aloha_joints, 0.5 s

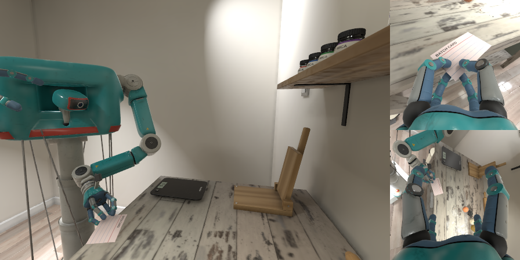R joints 52 33 -23 99 100 -86 49, 437 -62 1270, -15 79 -59, 98 21 4, 126, tips 0 -73 123, 72 0 123, 0 72 123, -72 0 123. L joints 25 14 -88 90 -35 -100 -113, 359 107 901, 86 28 -44, 52 -55 66, 25, tips 0 19 123, 19 0 122, 0 -19 122, -18 0 122. Torso joints 648. Camera 983 69 1273, -84 52 -14, 52 85 0
[0.441, 0.246, -1.539, 1.575, -0.613, -1.740, -1.968, 0.20, 0.000, 0.019, 0.123, 0.019, 0.000, 0.122, 0.000, -0.019, 0.122, -0.018, 0.000, 0.122, 0.916, 0.581, -0.409, 1.728, 1.740, -1.500, 0.848, 1.00, 0.000, -0.073, 0.123, 0.072, 0.000, 0.123, 0.000, 0.072, 0.123, -0.072, 0.000, 0.123, 0.648]

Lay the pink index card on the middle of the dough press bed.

[0.441, 0.246, -1.539, 1.576, -0.613, -1.741, -1.968, 0.12, 0.000, 0.015, 0.124, 0.015, 0.000, 0.123, 0.000, -0.015, 0.123, -0.015, 0.000, 0.124, 0.916, 0.581, -0.408, 1.728, 1.740, -1.500, 0.848, 1.00, 0.000, -0.073, 0.123, 0.072, 0.000, 0.123, 0.000, 0.072, 0.123, -0.072, 0.000, 0.123, 0.648]
